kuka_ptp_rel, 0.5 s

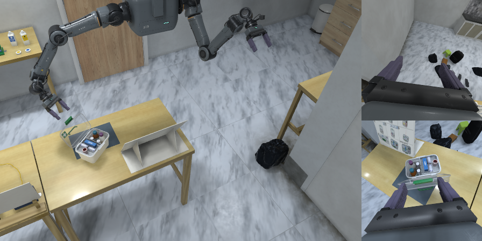R joints -1 85 -82 53 48 54 -96, 239 -688 1087, 53 47 -71, 67 -74 0, 78. L joints 39 3 22 120 33 -102 130, 573 443 1502, 86 8 -50, 9 -100 0, 94. Torso joints 713. Base. Camera 1688 -587 2465, -60 30 -74, 41 91 3

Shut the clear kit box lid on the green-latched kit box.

R: PTP_REL {A1 2.39, A2 -1.30, A3 -0.41, A4 0.27, A5 -4.22, A6 -0.28, A7 -3.22}
L: PTP_REL {A1 0.05, A2 0.05, A3 0.02, A4 -0.03, A5 -0.02, A6 -0.04, A7 -0.01}
